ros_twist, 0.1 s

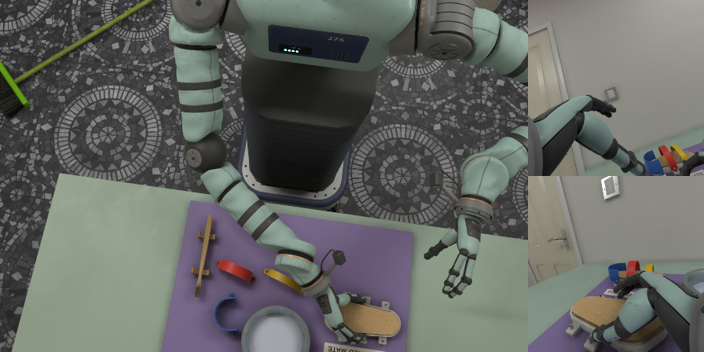R 602 181 38, 2 83 -55, 99 5 12, 64, tips 13 1 105, 18 78 105, 4 78 106. L 506 280 221, 71 -41 -57, -68 -19 -71, 81, tips 13 10 103, 18 -89 104, 3 -89 105. Base. Camera 642 -23 1170, -27 -4 -96, -15 99 0

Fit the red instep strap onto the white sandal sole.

right_twist: {linear: {x: -0.004, y: -0.088, z: 0.112}, angular: {x: 0.00, y: 0.00, z: 0.00}}
right_gripper: {position: 0.081}
right_thumb: {thumb_x: -0.001, thumb_y: -0.031, thumb_z: -0.005}
right_index: {index_x: 0.000, index_y: 0.029, index_z: -0.005}
right_middle: {middle_x: 0.000, middle_y: 0.031, middle_z: 0.000}
left_twist: {linear: {x: 0.000, y: 0.000, z: 0.000}, angular: {x: 0.00, y: 0.00, z: 0.00}}
left_gripper: {position: 0.081}
left_thumb: {thumb_x: 0.000, thumb_y: 0.000, thumb_z: 0.000}
left_index: {index_x: 0.000, index_y: 0.000, index_z: 0.000}
left_middle: {middle_x: 0.000, middle_y: 0.000, middle_z: 0.000}
cmd_vel: {linear: {x: 0.000, y: 0.000}, angular: {z: 0.00}}
